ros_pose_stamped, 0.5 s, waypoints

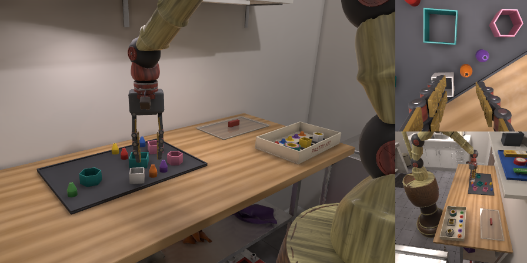R 611 -168 89, -1 0 -100, -81 -58 1, 46. Base. Camera 125 512 446, 41 -85 -33, -90 -45 2
pose: {position: {x: 0.6109, y: -0.1679, z: 0.0892}, orientation: {x: 0.889, y: -0.457, z: -0.002, w: 0.003}}
gripper: {position: 0.0460}
base: {forward: 0.0000, left: 0.0000, turn_left: 0.000}

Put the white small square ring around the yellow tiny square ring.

pose: {position: {x: 0.6329, y: -0.1389, z: 0.0733}, orientation: {x: 0.881, y: -0.473, z: -0.002, w: 0.001}}
